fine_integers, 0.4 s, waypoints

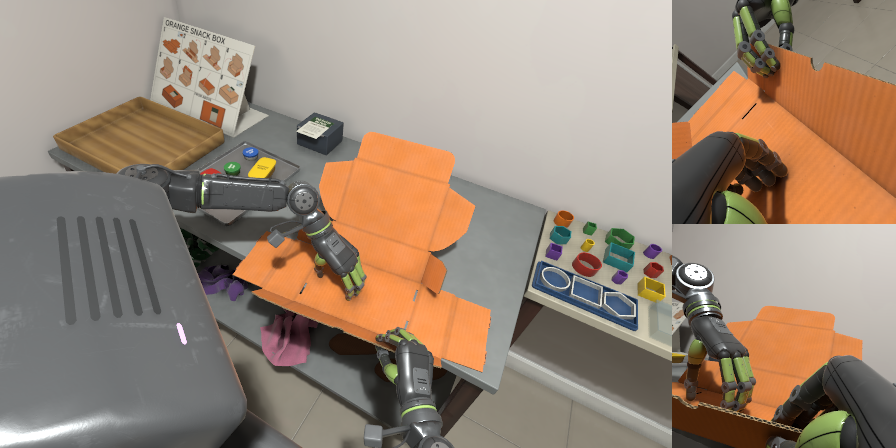R 398 -109 884, 46 68 -58, 73 9 68, 0, tips 15 39 124, 20 52 125, 4 53 125, -12 54 121, -28 53 109. L 486 49 856, 2 -1 -100, 13 99 -1, 73, tips 11 -3 124, 20 -91 125, 4 -90 125, -12 -91 121, -27 -90 109. Base. Camera 24 -178 1564, 63 32 -70, 50 -86 6
39769,-10894,88373,15530,23173,14395,0,1528,3945,12375,2027,5205,12524,399,5326,12475,-1241,5374,12117,-2783,5296,10911,48617,4927,85644,2022,31178,-131,7253,1113,-274,12367,1989,-9067,12503,363,-8985,12456,-1227,-9131,12145,-2702,-9008,10883,0,0,0

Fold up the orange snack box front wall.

39766,-10923,88387,15548,23160,14406,0,2033,7557,10386,1928,3200,11470,512,4372,11979,-1173,4941,11930,-2722,5130,10862,48296,5090,84936,2059,31275,-14,7069,1498,-415,12417,2051,-8973,12523,411,-8955,12516,-1235,-9161,12161,-2763,-9260,10770,-5,19,0
